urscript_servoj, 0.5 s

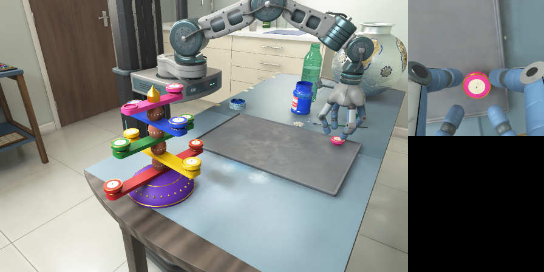R joints 21 -49 61 60 0 59 -14, 668 171 61, 0 0 -100, 76 65 0, 52, tips 0 -35 157, 35 0 157, 0 36 158, -36 0 158. Torso joints 579. Base. Camera 911 -746 458, -61 65 -45, 73 68 -1
servoj([0.3743, -0.8467, 1.0568, 1.0540, -0.0008, 1.0337, -0.2402])
rq_move(172)
set_thumb([0.000, -0.035, 0.157])
set_index([0.035, 0.000, 0.157])
set_middle([0.000, 0.036, 0.158])
set_ring([-0.036, 0.000, 0.158])
set_torso([0.579])
set_base([0.000, 0.000, 0.0000])

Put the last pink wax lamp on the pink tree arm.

servoj([0.3652, -0.8333, 1.1198, 1.0520, -0.0085, 0.9650, -0.2384])
set_thumb([0.000, -0.036, 0.157])
set_base([0.000, 0.000, -0.0001])
